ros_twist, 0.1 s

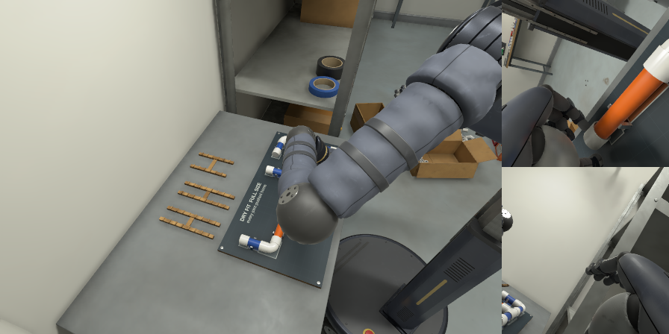R 258 -102 152, 61 61 -50, 36 35 86, 96, tips 15 -12 123, 21 106 124, 4 106 125, -13 107 122, -28 104 102. L 266 177 29, 22 -37 -90, 86 51 0, 18, tips 15 -24 124, 15 -70 125, 6 -44 74, -10 -40 66, -21 -39 60. Camera -36 718 700, 54 -41 -73, -61 -79 -1

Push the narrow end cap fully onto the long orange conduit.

right_twist: {linear: {x: 0.000, y: 0.000, z: 0.000}, angular: {x: 0.00, y: 0.00, z: 0.00}}
right_gripper: {position: 0.096}
right_thumb: {thumb_x: 0.000, thumb_y: 0.000, thumb_z: 0.000}
right_index: {index_x: 0.000, index_y: 0.000, index_z: 0.000}
right_middle: {middle_x: 0.000, middle_y: 0.000, middle_z: 0.000}
right_ring: {ring_x: 0.000, ring_y: 0.000, ring_z: 0.000}
right_little: {little_x: 0.000, little_y: 0.000, little_z: 0.000}
left_twist: {linear: {x: 0.059, y: -0.006, z: 0.007}, angular: {x: 1.16, y: 0.67, z: -0.02}}
left_gripper: {position: 0.018}
left_thumb: {thumb_x: 0.000, thumb_y: 0.000, thumb_z: 0.000}
left_index: {index_x: 0.000, index_y: 0.000, index_z: 0.000}
left_middle: {middle_x: 0.000, middle_y: 0.000, middle_z: 0.000}
left_ring: {ring_x: 0.000, ring_y: 0.000, ring_z: 0.000}
left_little: {little_x: 0.000, little_y: 0.000, little_z: 0.000}
